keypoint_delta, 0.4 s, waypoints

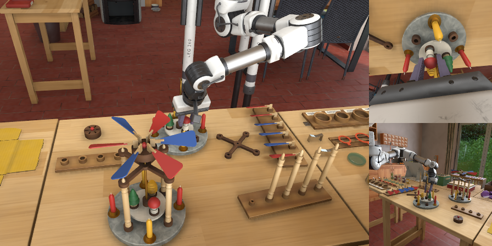R 33 612 838, -12 94 31, -94 0 -35, 30. Base. Camera 703, 3 59 80, 100 -5 0

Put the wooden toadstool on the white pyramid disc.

R499507500496501498507501502
